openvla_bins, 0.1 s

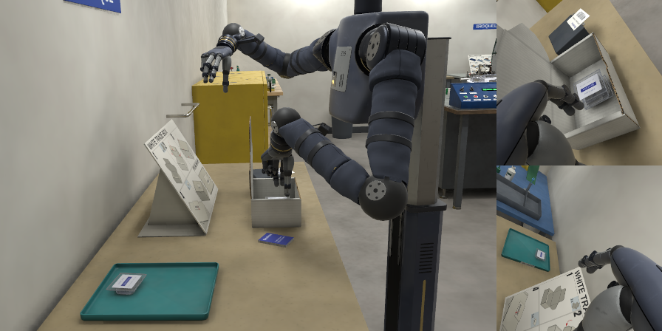R -93 -247 1417, -10 99 -7, -37 -11 -92, 96, tips 15 -12 123, 23 106 124, 6 106 125, -10 40 66, -22 39 59. L 95 57 1280, 3 97 26, 16 25 -96, 74, tips 15 -2 124, 24 -91 126, 7 -92 126, -10 -40 66, -21 -39 60. Base. Camera 508, -3 -97 -25

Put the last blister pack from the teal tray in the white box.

128 128 128 128 128 128 255 128 128 128 128 128 128 128 128 128 128 128 128 128 128 128 124 133 110 127 120 126 197 128 128 128 128 128 128 128 128 128 128 128 128 128 128 128 128 128 128
